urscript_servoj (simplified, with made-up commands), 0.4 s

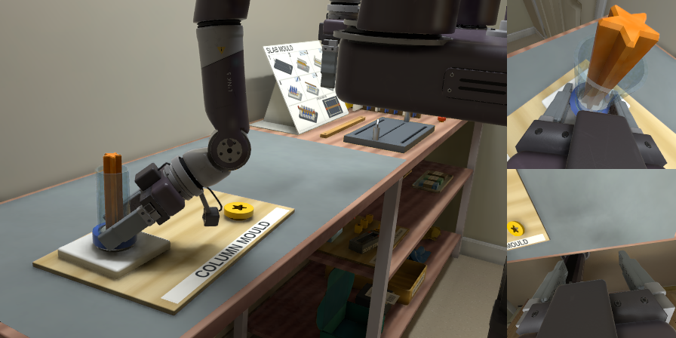R joints 23 13 30 126 0 12 -23, 294 -288 245, 0 0 -100, 0 -100 0, 94. L joints -15 61 54 75 48 -59 10, 448 233 51, 63 50 -60, 62 -78 1, 66. Torso joints 935. Base. Camera -110 803 410, 46 -83 -31, -87 -49 5
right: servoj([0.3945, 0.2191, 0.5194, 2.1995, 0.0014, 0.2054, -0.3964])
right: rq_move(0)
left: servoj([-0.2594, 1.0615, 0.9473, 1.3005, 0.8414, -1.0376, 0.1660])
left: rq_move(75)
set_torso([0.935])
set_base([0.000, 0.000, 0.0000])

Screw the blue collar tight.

right: servoj([0.3934, 0.2211, 0.5163, 2.1953, -0.0021, 0.2115, -0.3915])
left: servoj([0.2436, 1.0433, 1.0446, 1.3206, -0.2614, -1.1621, -0.0890])
left: rq_move(102)
set_base([0.000, 0.000, -0.0004])
